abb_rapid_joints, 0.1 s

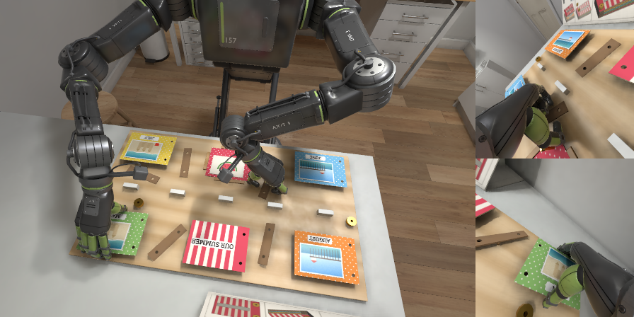R joints 73 41 -76 75 54 -60 42, 642 -256 28, -2 0 -100, 100 -4 -2, 96, tips 7 -4 124, 21 114 120, 4 111 125, -13 115 119, -28 113 96. L joints 93 13 -113 92 77 -101 155, 469 107 7, -1 -1 -100, -24 -97 1, 21, tips 16 -22 106, 17 -72 107, 6 -44 75, -10 -40 66, -21 -39 60. Torso joints 330. Base. Camera 777 59 636, -54 -6 -84, -14 99 2
T_ROB_R: MoveAbsJ [72.6,40.6,-76.2,75.3,53.8,-60.4,41.7], vmax, fine, tool0;
T_ROB_R: g_MoveTo 96.0;
T_ROB_R: Set_thumb [6.9,-3.9,124.4];
T_ROB_R: Set_index [20.9,114.4,120.3];
T_ROB_R: Set_middle [3.8,111.5,124.7];
T_ROB_R: Set_ring [-13.3,115.2,119.3];
T_ROB_R: Set_little [-28.3,112.6,96.3];
T_ROB_L: MoveAbsJ [92.9,13.2,-112.9,92.2,77.0,-100.7,155.4], vmax, fine, tool0;
T_ROB_L: g_MoveTo 20.9;
T_ROB_L: Set_thumb [16.5,-22.0,106.2];
T_ROB_L: Set_index [16.9,-72.0,107.4];
T_ROB_L: Set_middle [6.3,-43.8,74.6];
T_ROB_L: Set_ring [-10.1,-40.3,66.1];
T_ROB_L: Set_little [-21.0,-39.2,59.8];
Set_torso [330.1];
Set_base [0.0,0.0,0.0];

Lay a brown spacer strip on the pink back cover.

T_ROB_R: MoveAbsJ [72.6,40.6,-76.2,75.3,53.7,-60.3,41.7], vmax, fine, tool0;
T_ROB_R: g_MoveTo 87.3;
T_ROB_R: Set_thumb [6.0,5.9,126.2];
T_ROB_R: Set_index [20.7,110.6,121.9];
T_ROB_R: Set_middle [3.9,108.8,125.3];
T_ROB_R: Set_ring [-12.7,112.0,120.1];
T_ROB_R: Set_little [-28.2,112.7,96.6];
T_ROB_L: MoveAbsJ [92.8,13.2,-112.9,92.1,77.0,-100.6,155.4], vmax, fine, tool0;
T_ROB_L: g_MoveTo 13.6;
T_ROB_L: Set_thumb [17.4,-26.9,106.2];
T_ROB_L: Set_index [16.9,-67.0,107.4];
T_ROB_L: Set_middle [6.3,-43.8,74.0];
T_ROB_L: Set_ring [-10.1,-40.3,66.0];
T_ROB_L: Set_little [-21.4,-39.3,59.9];
Set_base [0.0,0.1,0.0];
